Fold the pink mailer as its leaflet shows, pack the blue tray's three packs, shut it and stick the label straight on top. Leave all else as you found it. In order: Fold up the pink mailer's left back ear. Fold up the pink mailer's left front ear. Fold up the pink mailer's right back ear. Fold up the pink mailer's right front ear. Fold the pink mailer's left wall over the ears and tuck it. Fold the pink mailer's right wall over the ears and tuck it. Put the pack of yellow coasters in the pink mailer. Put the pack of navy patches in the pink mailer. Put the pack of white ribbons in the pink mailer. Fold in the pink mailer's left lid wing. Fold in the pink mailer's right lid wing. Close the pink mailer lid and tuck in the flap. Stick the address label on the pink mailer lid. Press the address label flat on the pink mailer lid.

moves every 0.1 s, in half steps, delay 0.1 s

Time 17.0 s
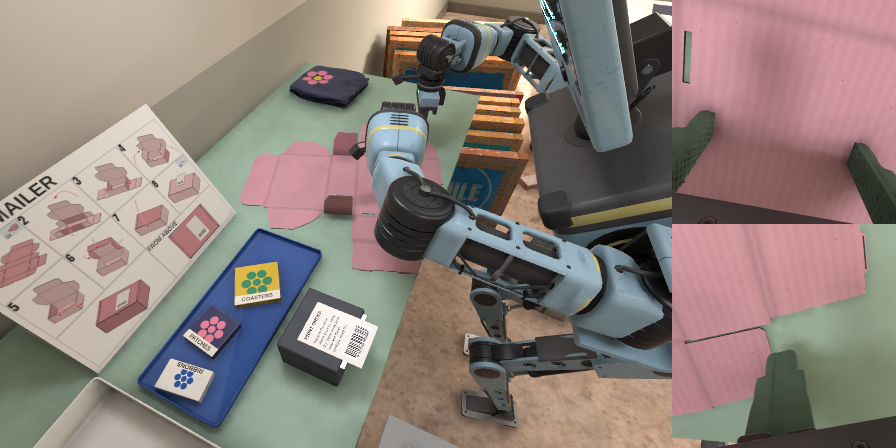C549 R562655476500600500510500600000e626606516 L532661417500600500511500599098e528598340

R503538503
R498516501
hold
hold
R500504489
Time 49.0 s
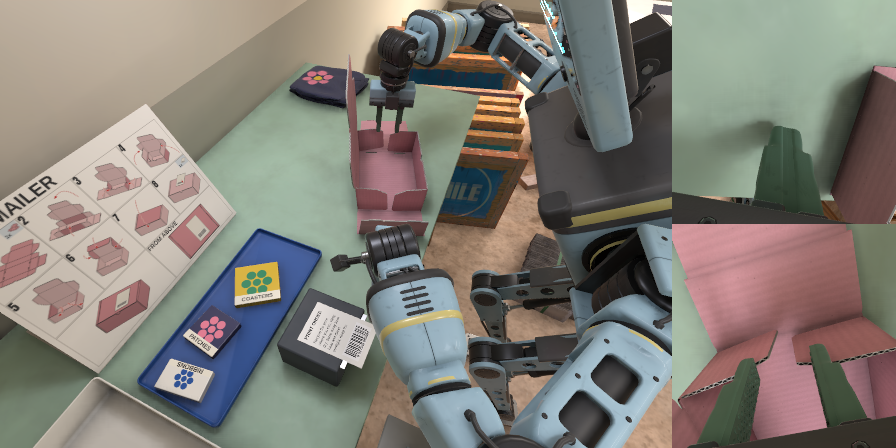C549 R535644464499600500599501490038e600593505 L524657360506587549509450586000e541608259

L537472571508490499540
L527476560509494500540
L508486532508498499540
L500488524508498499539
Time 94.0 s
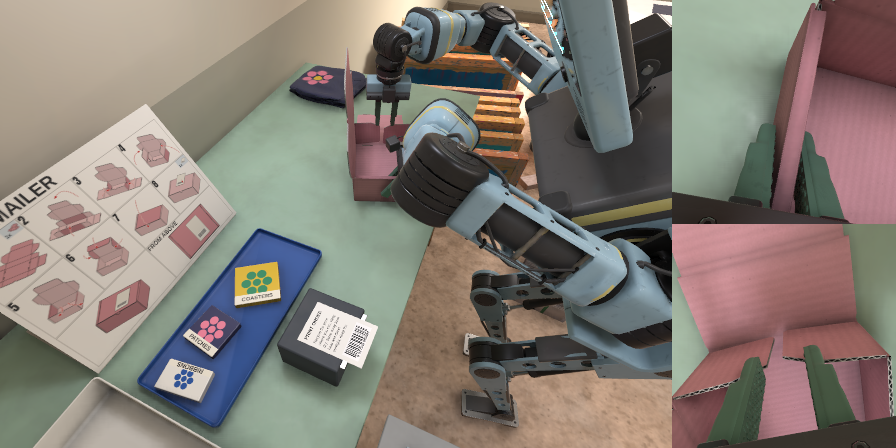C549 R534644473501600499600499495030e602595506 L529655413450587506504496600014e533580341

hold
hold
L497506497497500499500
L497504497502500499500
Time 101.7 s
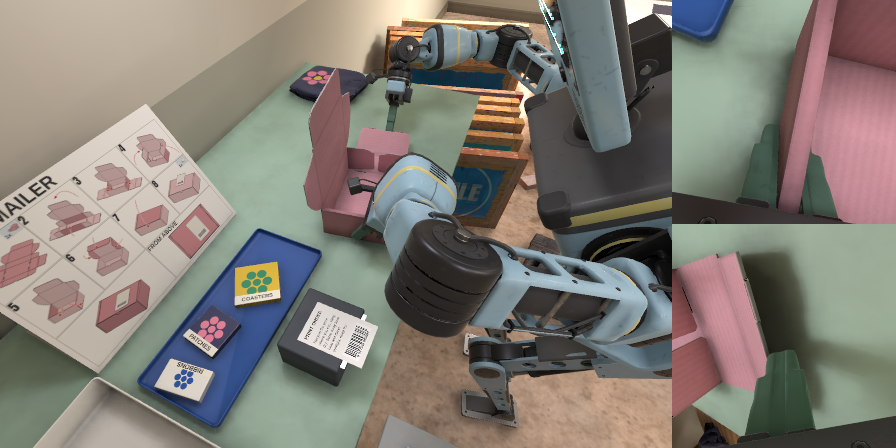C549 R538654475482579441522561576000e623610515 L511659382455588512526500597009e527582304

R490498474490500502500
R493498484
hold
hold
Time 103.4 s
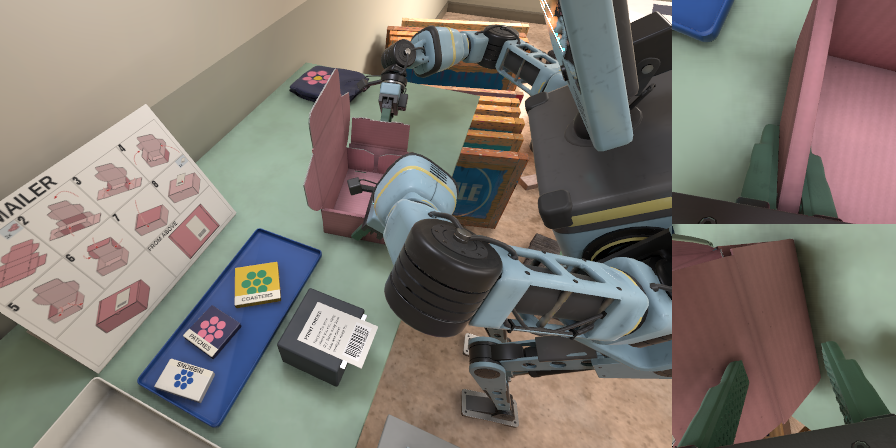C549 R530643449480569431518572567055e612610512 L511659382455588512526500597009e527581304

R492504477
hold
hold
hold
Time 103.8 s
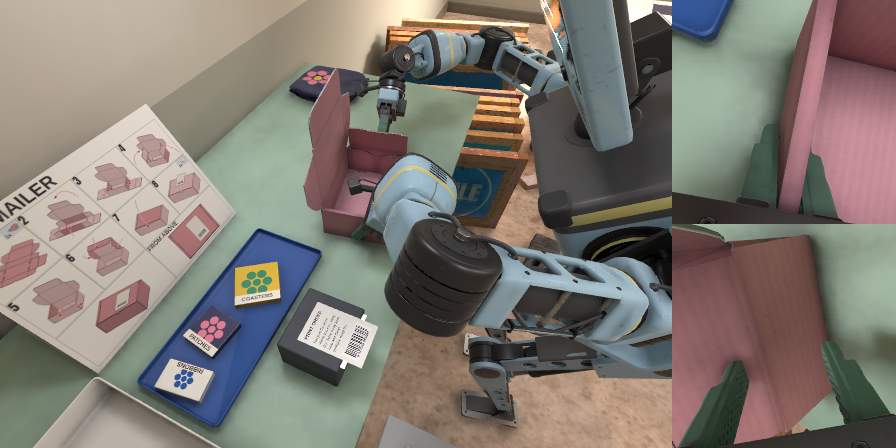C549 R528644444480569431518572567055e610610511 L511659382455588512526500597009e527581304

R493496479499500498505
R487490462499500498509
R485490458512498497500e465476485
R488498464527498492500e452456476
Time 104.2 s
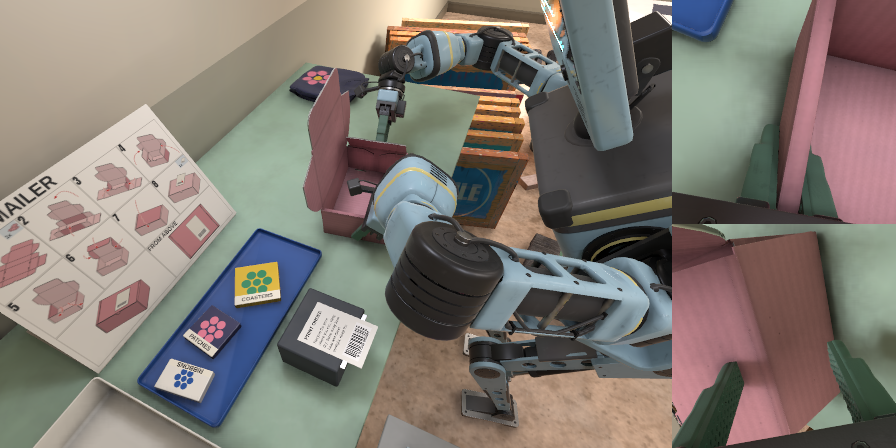C549 R527643440480569430519572566063e607609511 L511659382455588514526498596009e527582303

R493516475541500488500
R493530485547502487493
R495540494548504494500
R495542498543506502487
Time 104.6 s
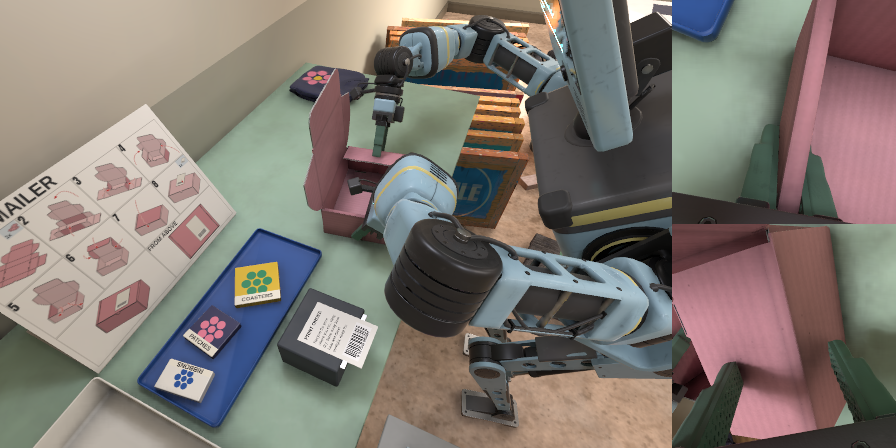C549 R526645435486586451523551583064e597600505 L511659382455588512526500597009e527582304

R495538504539510513500
R495532509539510522493
R496528511538510526500
R496526511538508525487
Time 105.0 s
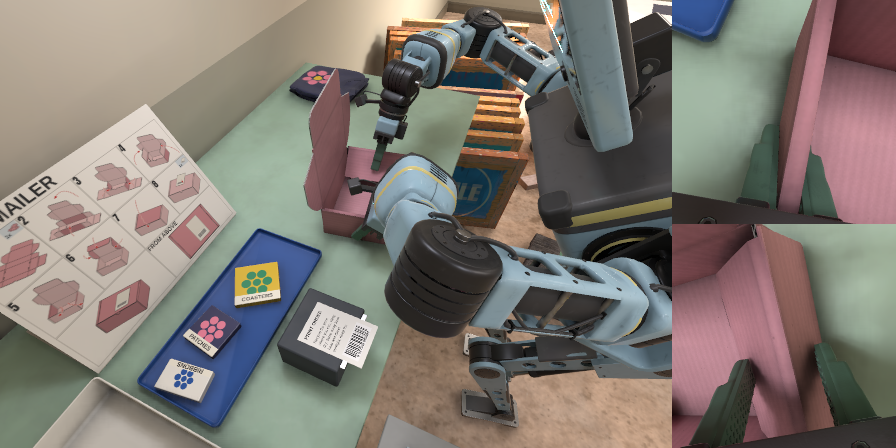C549 R525652435475595480526526593044e592595501 L511659382455588512526500597009e527582304

R496520511536506525500e482478480
R494516511535502524490e478480477
R496506515532500516487e483482481
R498502521527502507490
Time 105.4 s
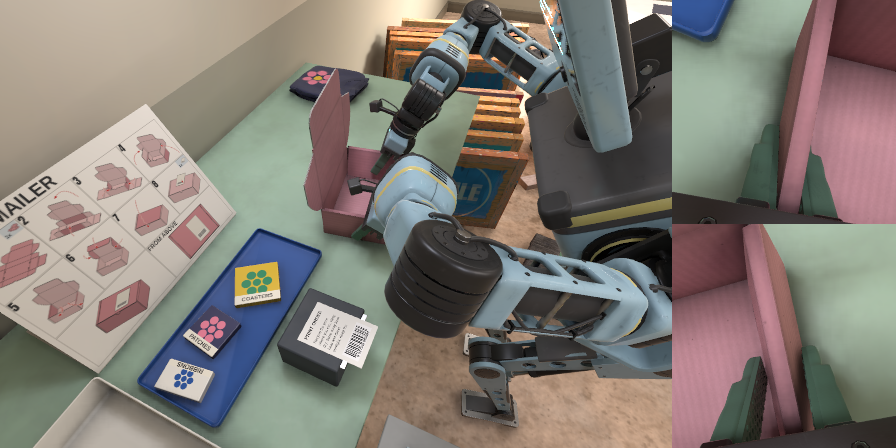C549 R525655437458591504527508596027e589590497 L511659382455588512526500597009e527582304

R498504521519502502490
R498506519509502500490
R499506516500502500490
R498506514496502500492
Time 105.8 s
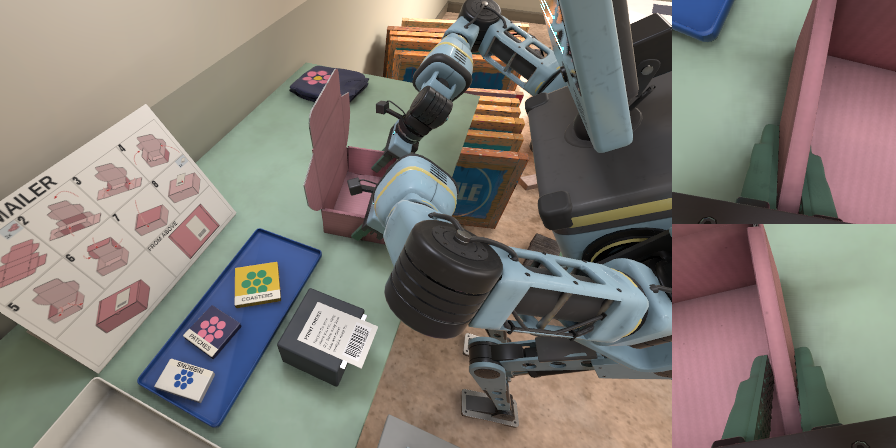C549 R525654438452586515526498596018e588588495 L511659382455588512526500597009e527582304

R496506511494502501494
R496506511494502501495
R496506511497500499495
R496506511501500497495
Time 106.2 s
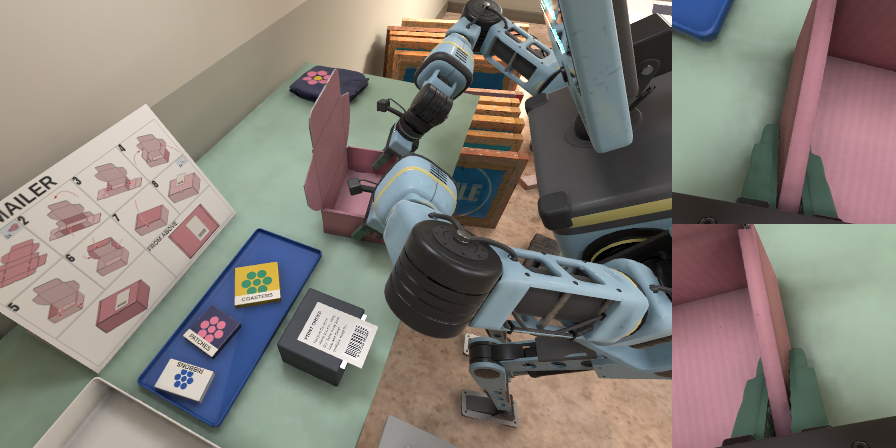C549 R525654439451586512527502596010e590590497 L511659382455588512526500597009e527582304

hold
hold
R497508508497500499506
R496518506
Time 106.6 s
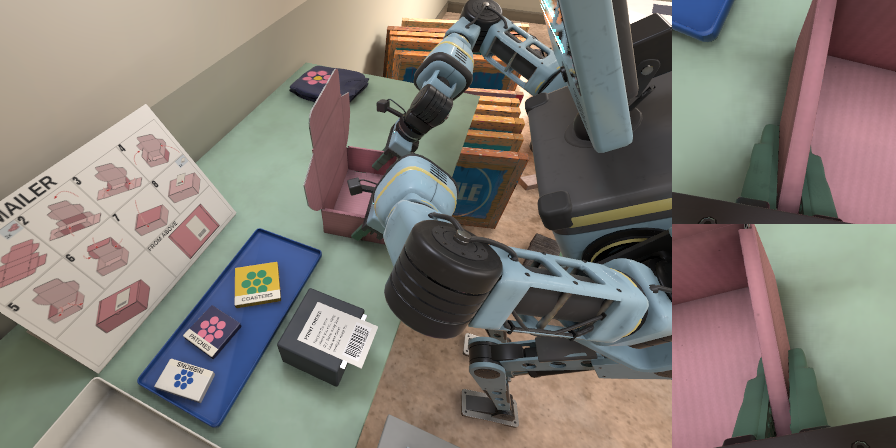C549 R525654439451586513527500596009e589589497 L511659382455588512526500597009e527582304

R496530502499500498500
R498540501
R498544501
R498538501
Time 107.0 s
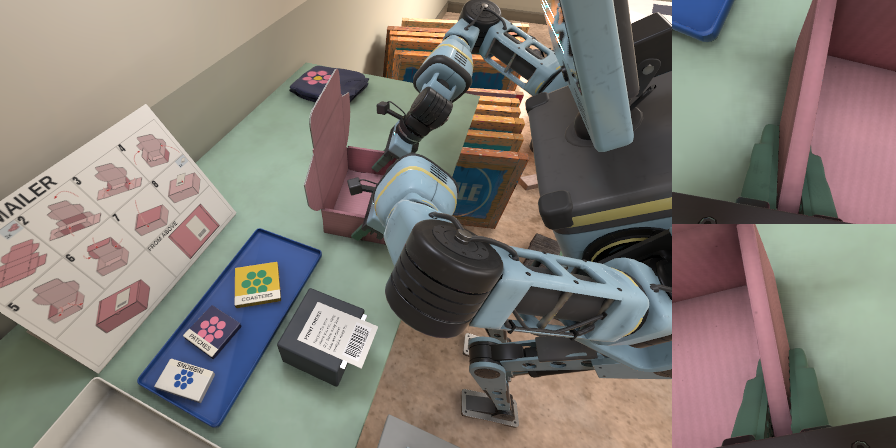C549 R525656439451586514526500596010e589590497 L511659382455588512526500597009e527582304

R496534502
R496536502
R496538502
R496540502
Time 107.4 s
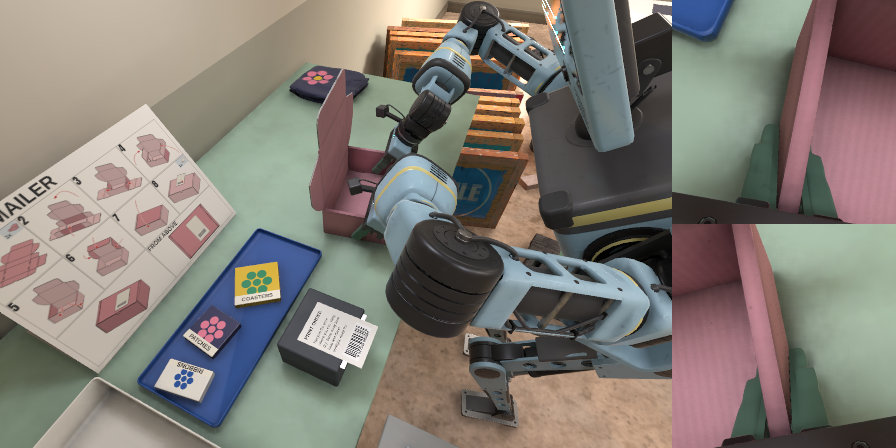C549 R525658439452587513527500596010e588591497 L511659382455588512526500597009e527582304

R494540501
R494540501
R494542501
hold
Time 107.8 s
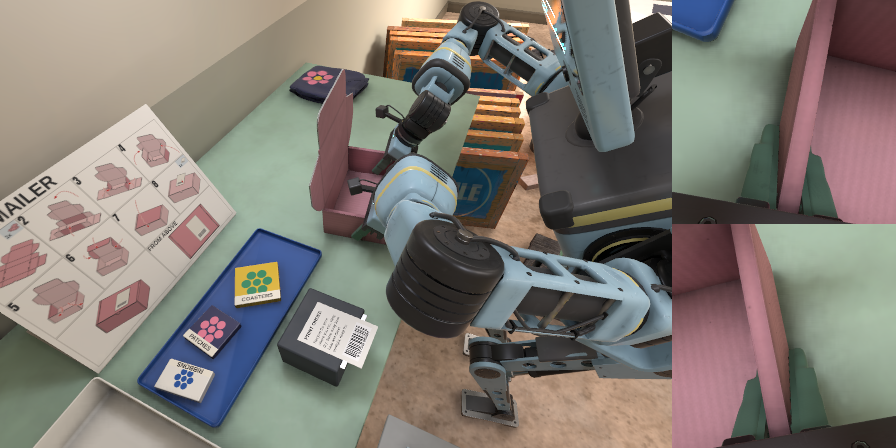C549 R525658439452587514527500596009e588592496 L511659382455588512526500597009e527582304

hold
hold
hold
R495524502 L495518498
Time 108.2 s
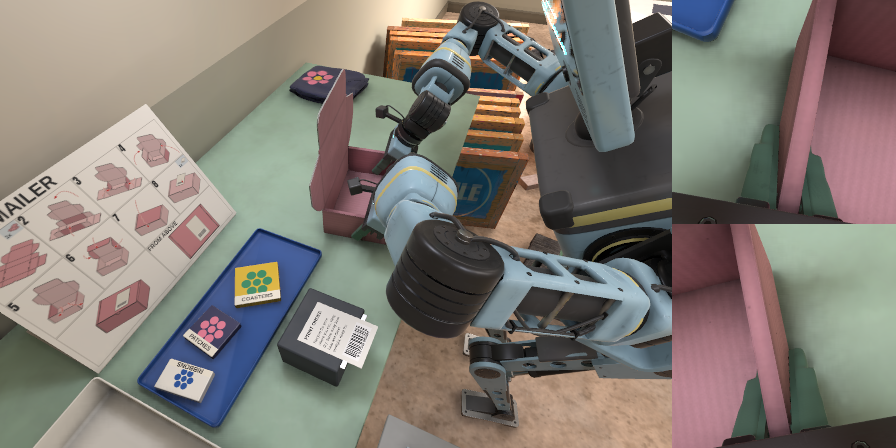C549 R525658439453587514527500596009e588592496 L511659382455588512526500597009e527582304

R495510502499500503519 L494506501501502506519
R494504501 L492502501
R496496500500500500500 L494492501
R500460500499500492500 L499460498498500496500
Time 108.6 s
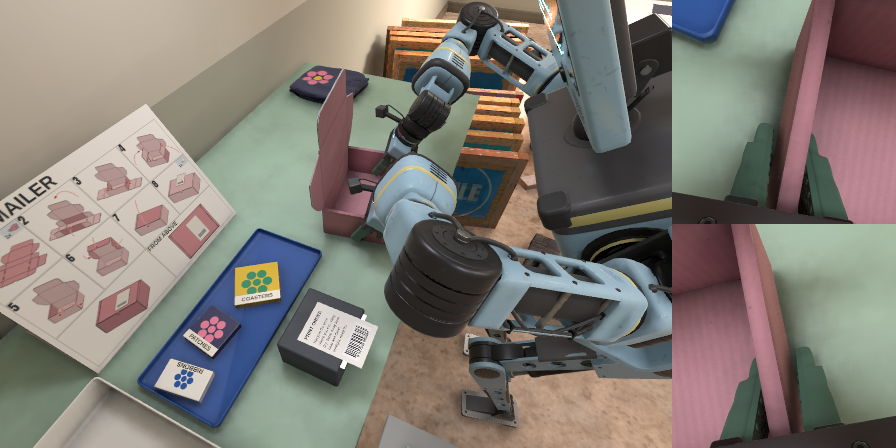C549 R525658439453587513527500596019e588592497 L511658382455588512526500597017e528582304

R504418500495500485500 L507418497498500486500e512478477
R510396498494500481500 L514392498495500480500e507488473
R514402502495500478512 L513400490495498478540e505494478
R529430544495498478500e538498525 L494440452497490479540e506502455
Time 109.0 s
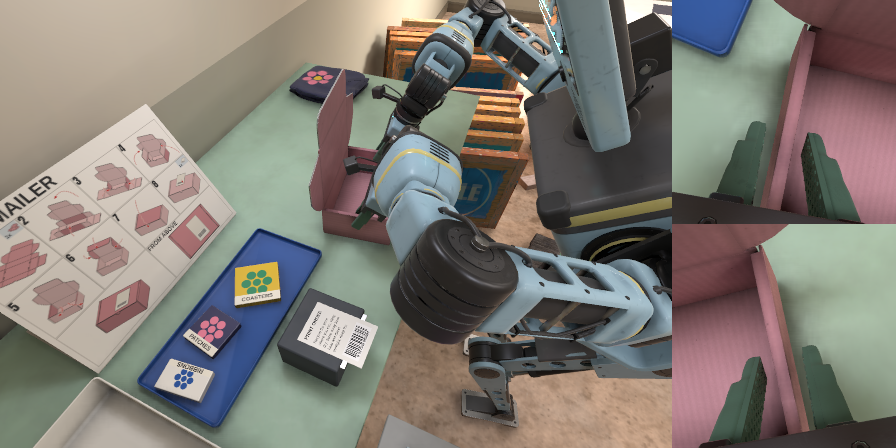C549 R526646439460591512527500596028e591584496 L511646382460591511526500597028e529578301

R546458591494500481500 L476478414498484481540e512512424
R555472616494500483500 L466498397499480483540e516520414
R554474609497500484500 L460502397499480483540e517522422
R533484568498500490500 L442508410498478481527e510526445
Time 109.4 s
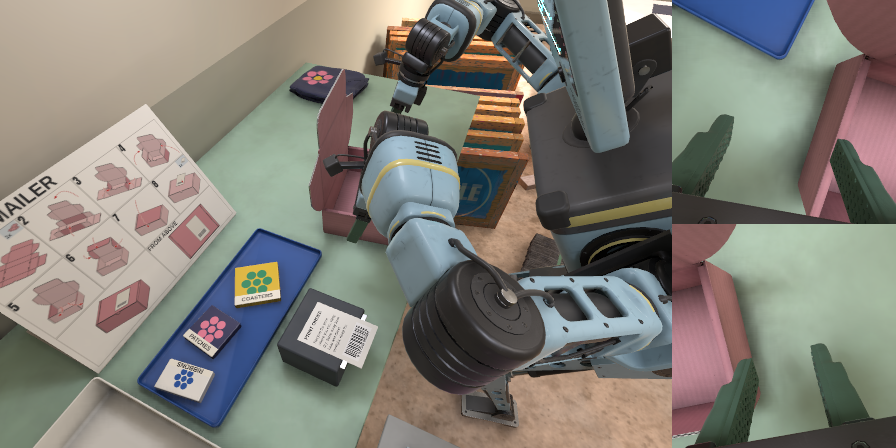C549 R535631455475597507527500596040e604586505 L508635366475597505516499599079e532580287

R511498524 L423516432498478481500e500526476
R500504504501500497500 L408526458499480483500e486522513
L400530482498482486500e477524537
L399532500499484487500e471520562
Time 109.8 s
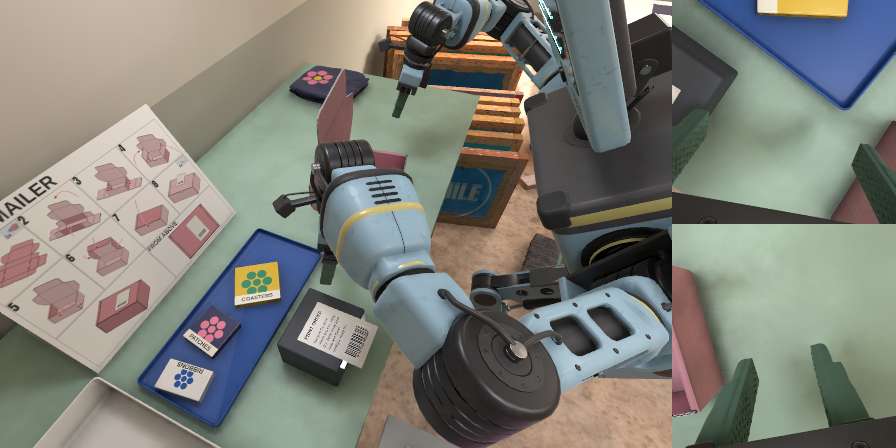C549 R539629463480598505527500596040e610587508 L493638351488599502500498600106e532585280

L399532509500484489500
L408528511498486490500
L419526510499488492500
L434522510499492494500
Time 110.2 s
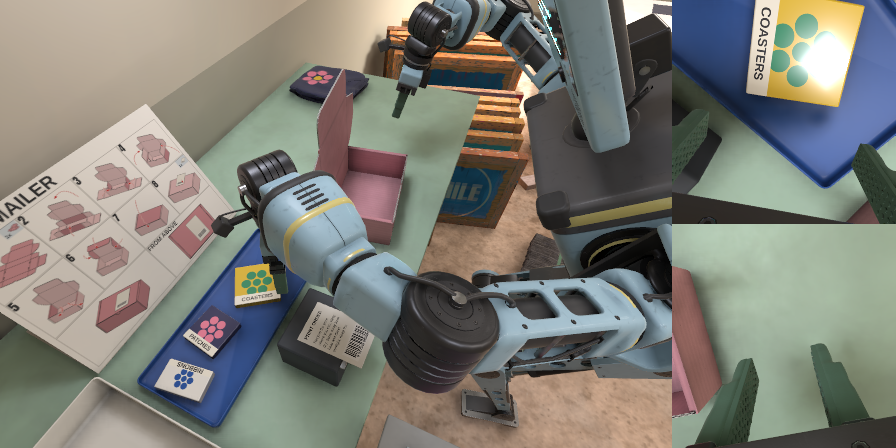C549 R539629464480598506527500596040e610587508 L471644351498600500488500599106e526591295

L463512506499496498500
L489504505
hold
hold
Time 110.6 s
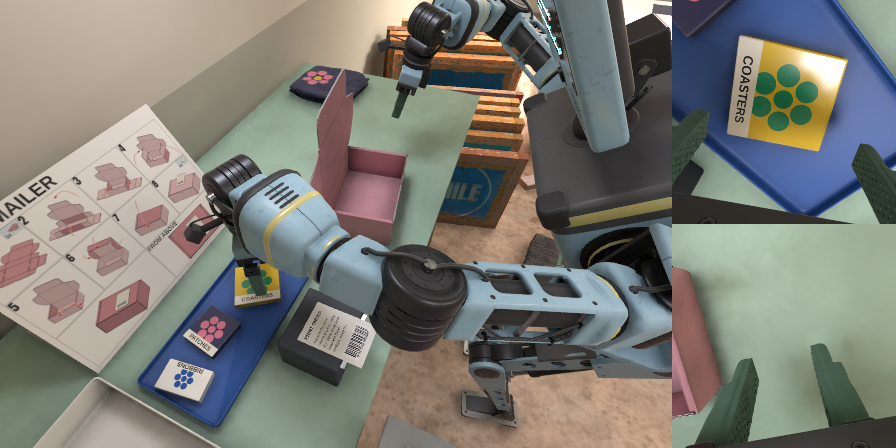C549 R539629464480598506527500596040e610587508 L462647352501600500484501599106e524595306

hold
hold
L502498499
L504498498
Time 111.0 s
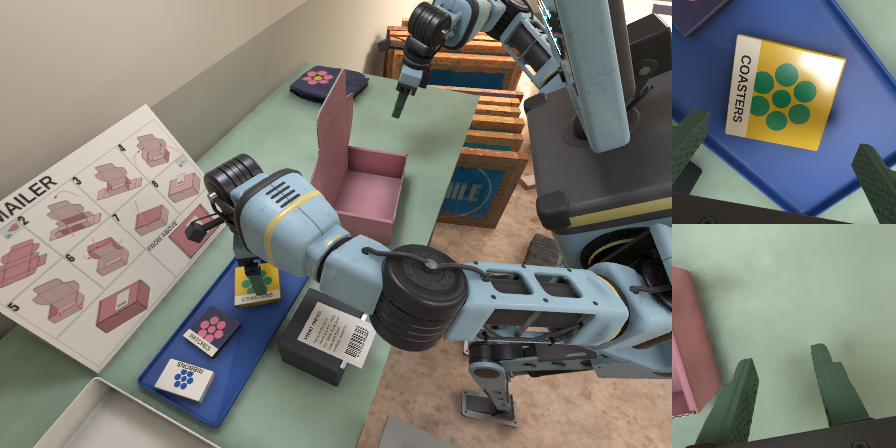C549 R539629464480598506527500596040e610587508 L463647352500600500484501599106e524595306

hold
R500500500
hold
hold
L484532494
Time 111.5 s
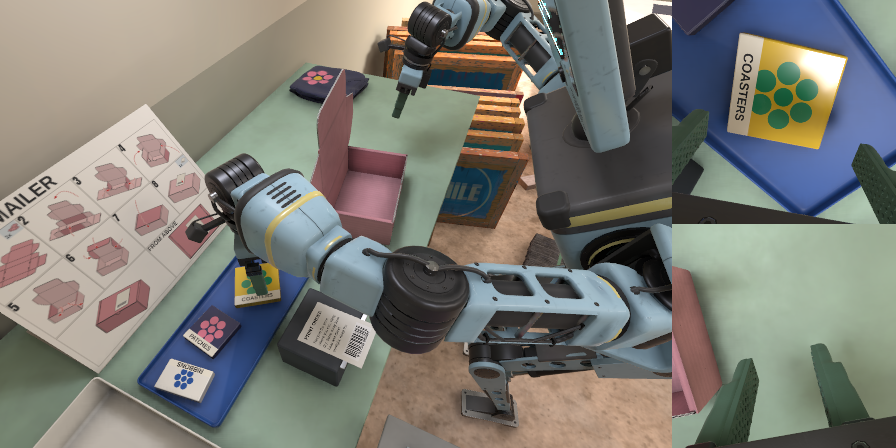C549 R539629464480598506527500596040e610587508 L463647352500600500484501599106e524594305

L473562488
L478566490500498500500
R500500500 L492546497501498502495
L500524500e497506499
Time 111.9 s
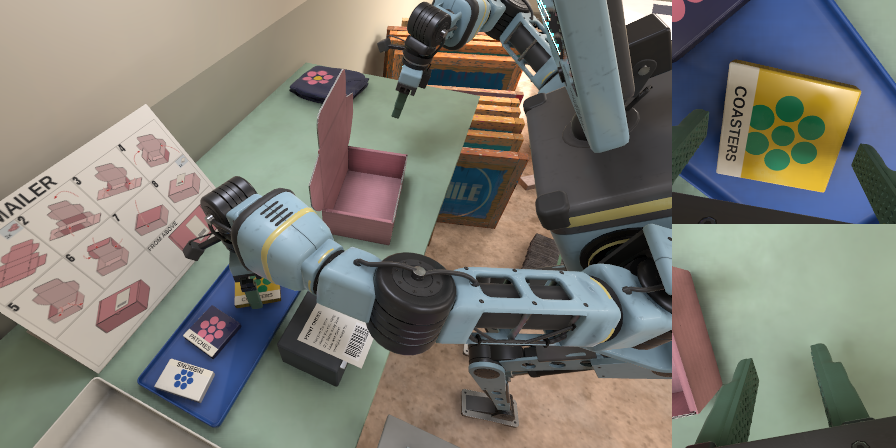C549 R539629464480598506527500596040e610587508 L459658350500600500483500599106e523600307

L500510500500500500478e501498502
hold
hold
hold
hold
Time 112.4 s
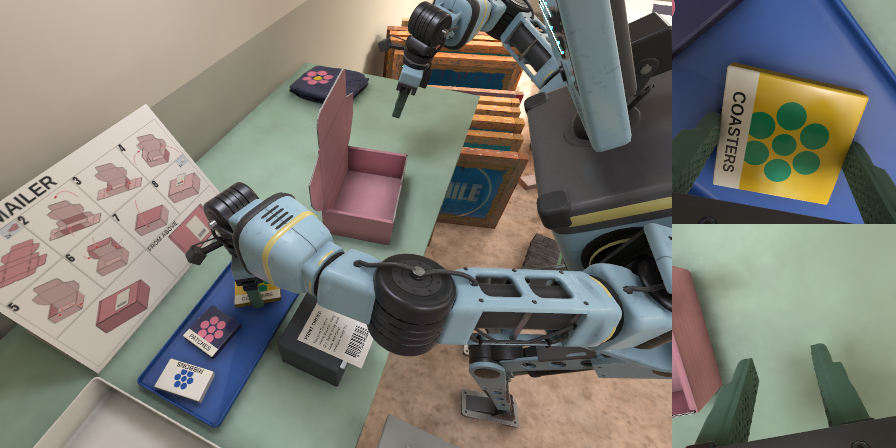C549 R540629464480598506527500596040e610587508 L459660350500600500483500599088e523601307

L500502500500500500494
L500496500
L504454500
L515410500500502500500
L546412499500508500500
L575442497500512500500e519456430
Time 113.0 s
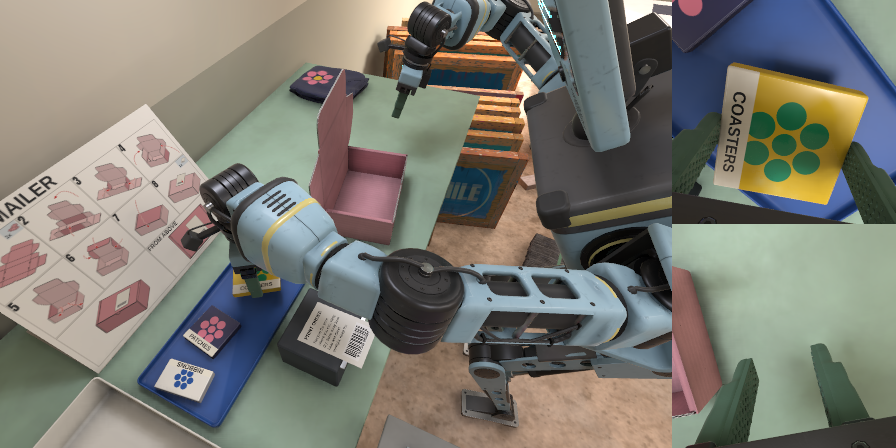C549 R539629464480598506527500596040e610587508 L460650350500600500484500599087e523596306

L593460493500516500500e522462422
L607466493501518497500e525470425
L615470501501518497500
L616470509499518498500
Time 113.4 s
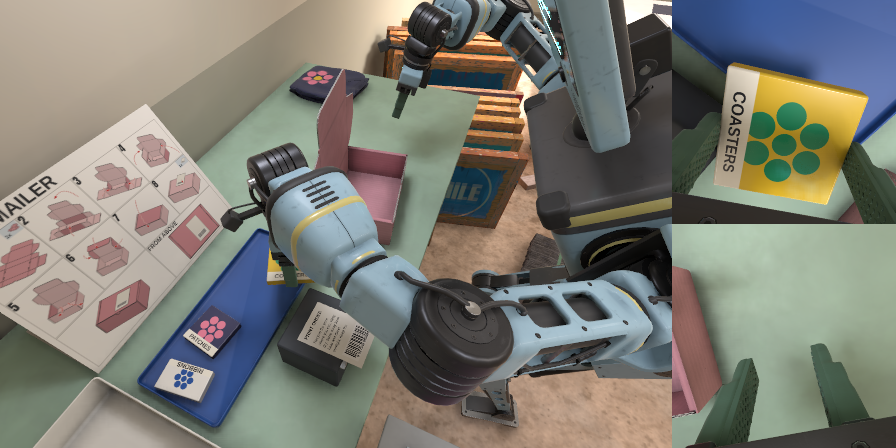C549 R539629464480598506527500596040e610587508 L482639349499600500497500600087e528588290

L608474530499518498500
L597480555499518498500e503478512
L579488583499516498500e494472549
L556494604501514497500
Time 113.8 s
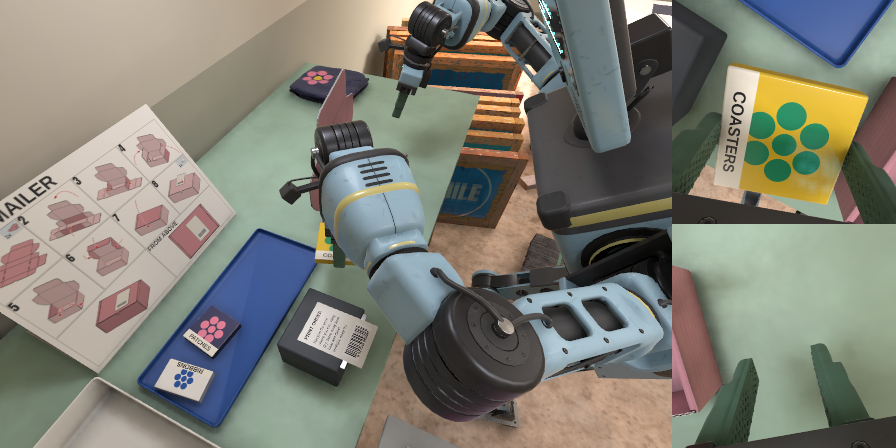C549 R539629464480598506527500596040e610587508 L505633358499600500510500599087e531584285

L539500614502512499500
L532502615500510500500
L530502614500510500500e494492608
L529500617502510499500e503490608
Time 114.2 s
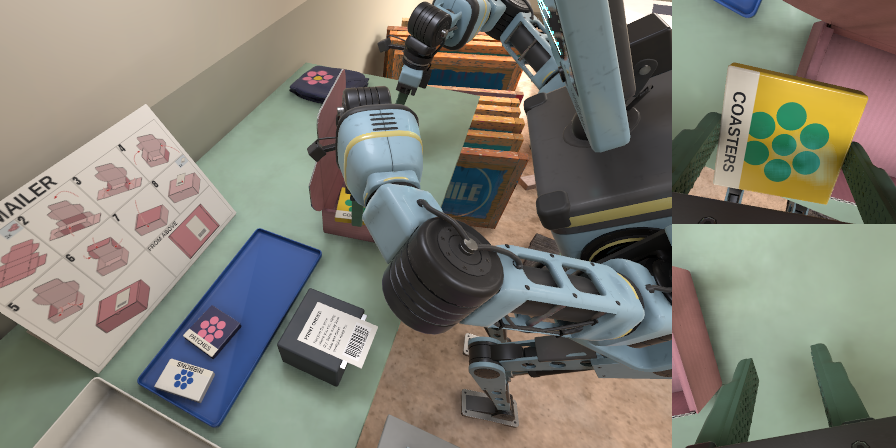C549 R539629464480598506527500596040e610587508 L513633383500600499519501598087e528581304

L529500617503508501500
L531502616501508502500
L523502584500508500500
L510502537
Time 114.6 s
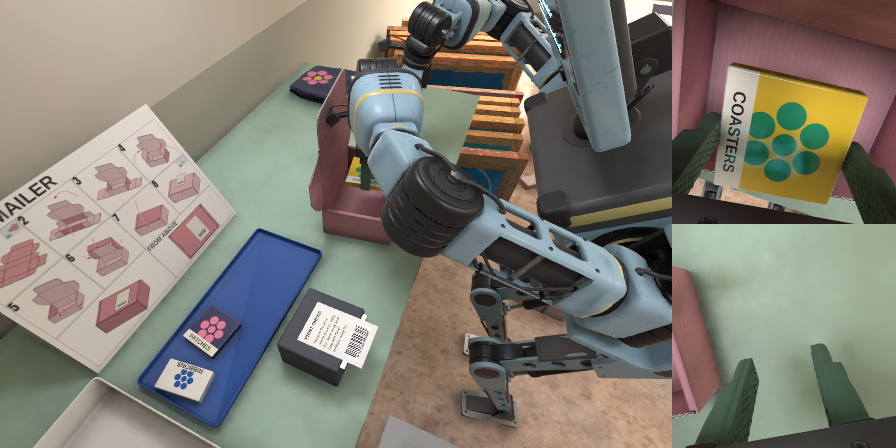C549 R539629464480598506527500596040e610587508 L519633407500600499525500597087e529581329

hold
hold
hold
hold
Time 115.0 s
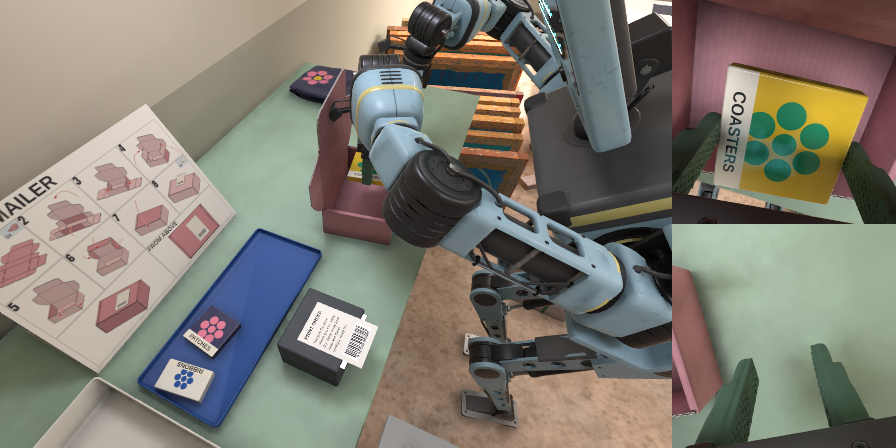C549 R539629463480598506527500596040e610587508 L520634409500600500526500597087e530581333

L498540501
L498582501e488532499
L500600500e487540500
L500592500e488542497
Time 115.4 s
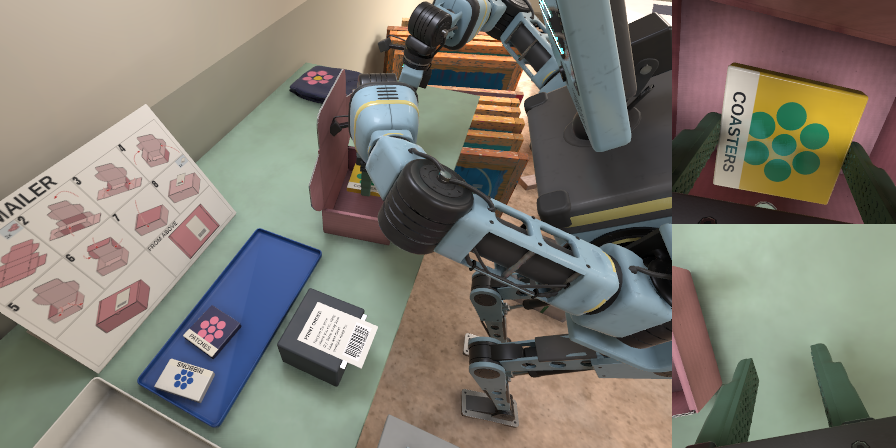C549 R539629464480598506527500596040e610587508 L519645410500600500526500596087e529585333

L500574500e490538502
L500552500e495524498
L500526500
L500512500501500502518
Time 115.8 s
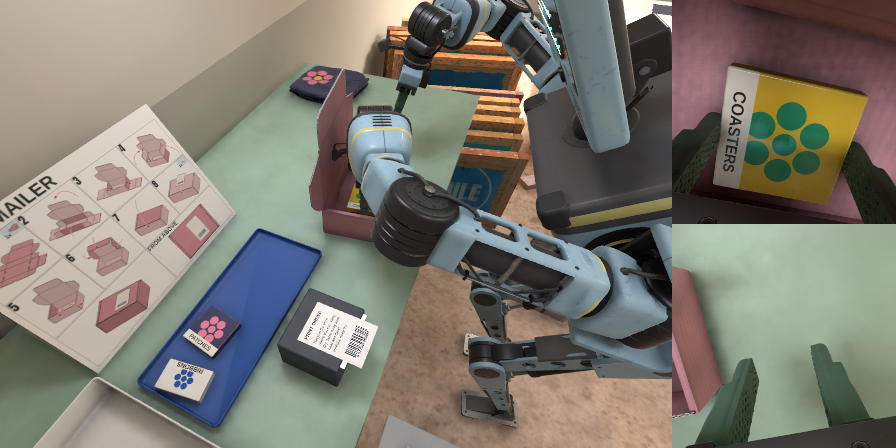C549 R539629464480598506527500596040e610587508 L520660410501600500526500597087e527593334

hold
hold
hold
L500490500
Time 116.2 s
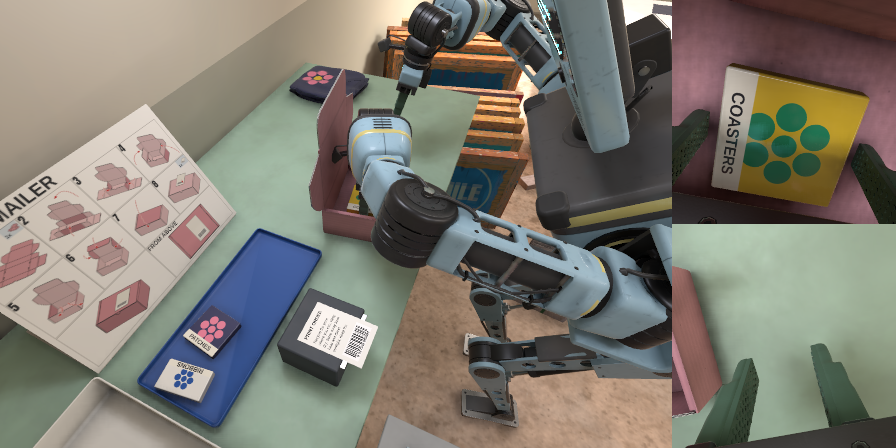C549 R539629464480598506527500596040e610587508 L520660410500600500526500597105e527593334

L500446500
L499400498500500500482
L498378490e515440489
L496386476e514440478
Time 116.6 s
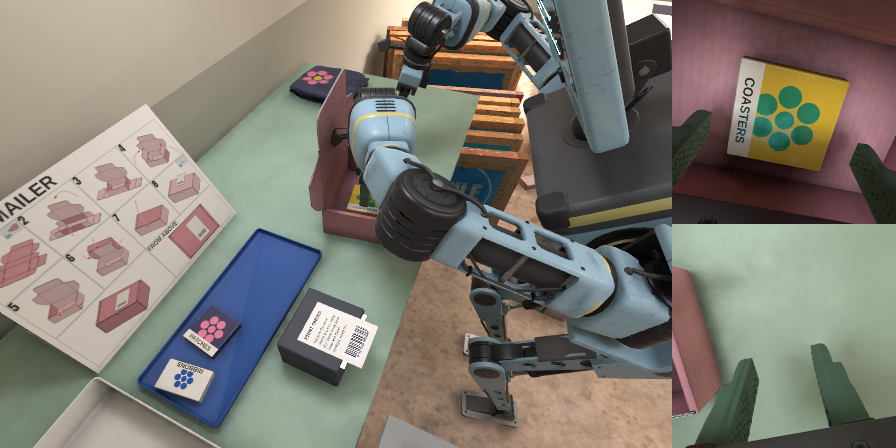C549 R539629464480598506527500596040e610587508 L519646409500600500526500597096e528588333

L485426439501504502500e501460440
L474470400502508504500e489484399
L467494379502510504500e488500382
L468500376502510504500e497504378
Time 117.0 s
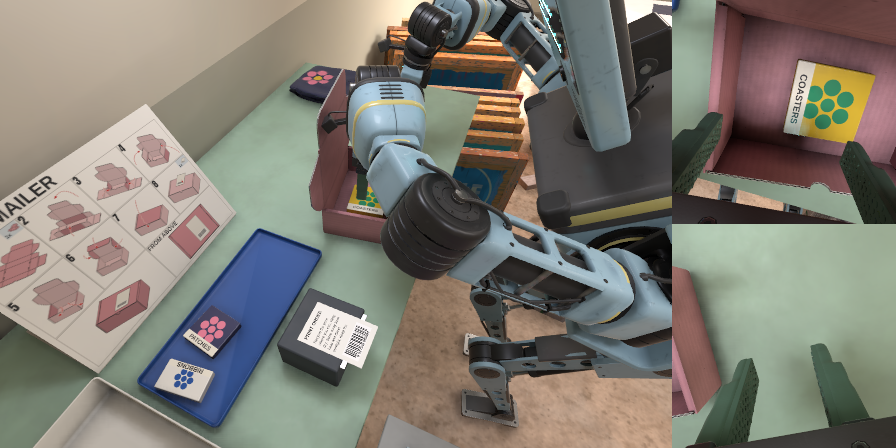C549 R540629464480598505527500596040e610587508 L516632397498600501529499596087e528580320

L471502377502510504500
L470502380500510504500
L461504381500510504500
L450508386502508504500e525520401
